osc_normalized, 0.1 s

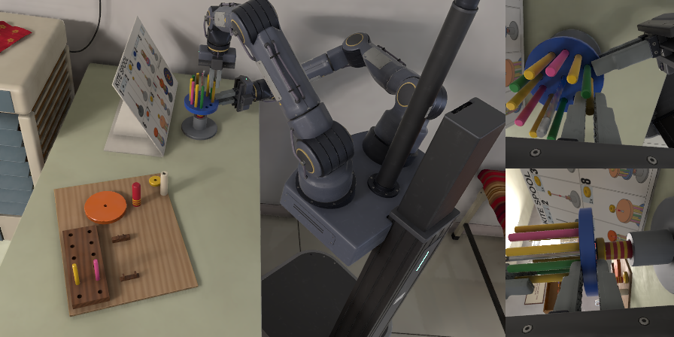R 577 110 110, 19 98 0, 0 0 -100, 14. L 568 135 190, 0 0 -100, -61 -79 0, 8. Base. Camera -441 1001 1100, 49 -54 -69, -64 -75 14

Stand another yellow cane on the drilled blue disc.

[0.000, 0.000, 0.000, 0.000, 0.000, 0.000, 1.00, 0.000, 0.000, 0.000, 0.000, 0.000, 0.000, 0.57, 0.000, 0.000, 0.000]
